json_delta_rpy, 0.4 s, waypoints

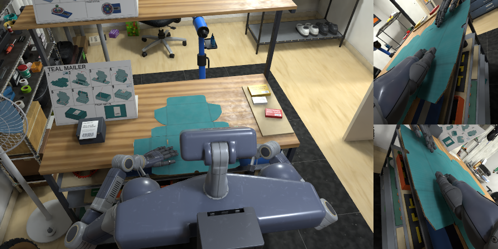R 414 -149 843, 15 20 -97, 58 77 26, 27, tips 56 104 74, 27 143 97, 5 149 107, -18 145 97, -40 123 85. L 419 161 841, 15 -21 -97, -55 80 -25, 27, tips 55 -104 74, 27 -143 97, 5 -149 107, -18 -148 94, -40 -123 85. Base. Camera -391 112 1926, 70 -6 -71, -11 -99 -2

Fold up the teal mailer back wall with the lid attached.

{"right": {"position": {"x": 39.7, "y": -26.7, "z": 46.0}, "rotation": {"roll": -3.4, "pitch": 2.8, "yaw": 1.7}, "grip": 0.31, "thumb": {"thumb_x": 0.4, "thumb_y": 0.0, "thumb_z": 0.6}, "index": {"index_x": -0.1, "index_y": -0.1, "index_z": 0.1}, "middle": {"middle_x": -0.9, "middle_y": 3.9, "middle_z": -3.9}, "little": {"little_x": -0.1, "little_y": -0.7, "little_z": 0.7}}, "left": {"position": {"x": -17.1, "y": -12.9, "z": 26.0}, "rotation": {"roll": 7.8, "pitch": -1.7, "yaw": -6.6}, "grip": 0.30, "thumb": {"thumb_x": 0.8, "thumb_y": -0.4, "thumb_z": 0.1}, "index": {"index_x": 0.1, "index_y": -0.5, "index_z": -0.6}, "middle": {"middle_x": -0.6, "middle_y": -3.3, "middle_z": -4.4}, "ring": {"ring_x": -0.1, "ring_y": -0.2, "ring_z": 0.0}, "little": {"little_x": -0.1, "little_y": 0.0, "little_z": 0.0}}}
